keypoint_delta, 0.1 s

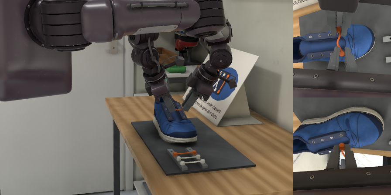R 135 349 1241, -44 85 29, 4 35 -94, 10. L 86 349 1228, 42 84 33, 4 35 -94, 10. Base. Camera 474, 0 25 97, 100 -1 0

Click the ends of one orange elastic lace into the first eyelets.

R499510505502504491501497509 L499510506499497509500504490
